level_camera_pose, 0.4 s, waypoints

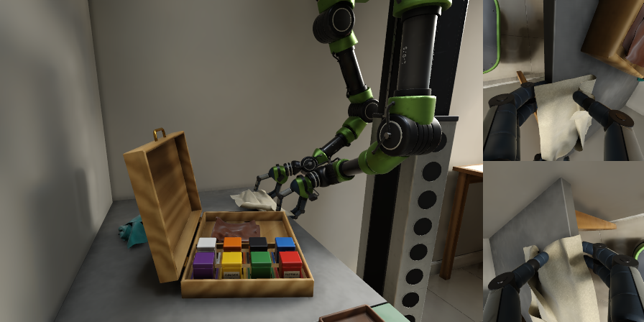R 91 389 1089, -63 76 15, 77 61 16, 47, tips 0 -31 144, 12 32 146, -12 33 146. L 154 390 876, -59 81 -5, -78 -58 -24, 35, tips 0 22 143, 12 -31 146, -12 -29 146. Base. Camera 399, 0 22 98, 100 0 0
R523597522437576515577561516047t500500500i500500500m500500500 L538597469441581495422442476035t500500500i500500500m500500500 B500500500

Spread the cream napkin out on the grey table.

R524596523437576515578561516044t500502500i500498500m500497500 L539597469442581495422442476037t500505502i500503501m500502501
